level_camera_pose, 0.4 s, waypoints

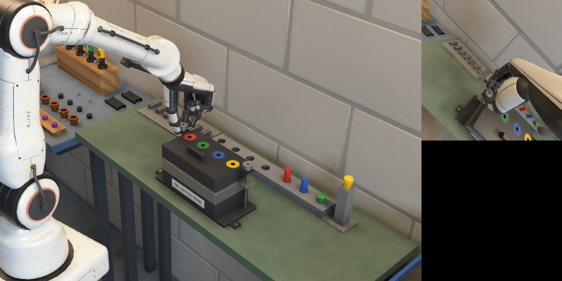R -54 902 1481, 0 100 0, 54 0 84, 31, tips 21 40 177, 34 92 178, 9 92 178, -14 57 94, -31 55 84. Base. Camera 1059, 1 54 84, 100 -2 0
R486726620500600500554500584031t500500500i500500500m500500500r500500500l500500500 B500500500

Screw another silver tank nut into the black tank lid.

R486726620500600500554500584004t500508500i500491500m500490500
